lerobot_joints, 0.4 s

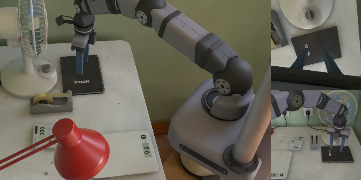R joints 7 73 48 1 58 -30, 635 -69 64, 3 2 -100, 38 -93 0, 58. Torso joints 830. Camera -145 872 1186, 35 -61 -71, -82 -57 8
{"j1.pos": 7.4, "j2.pos": 72.6, "j3.pos": 48.0, "j4.pos": 1.2, "j5.pos": 58.1, "j6.pos": -30.2, "grip.pos": 45, "t1.pos": 829.9}

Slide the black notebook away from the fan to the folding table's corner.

{"j1.pos": 7.6, "j2.pos": 75.6, "j3.pos": 46.3, "j4.pos": 1.8, "j5.pos": 55.9, "j6.pos": -30.9, "grip.pos": 45, "t1.pos": 829.8}
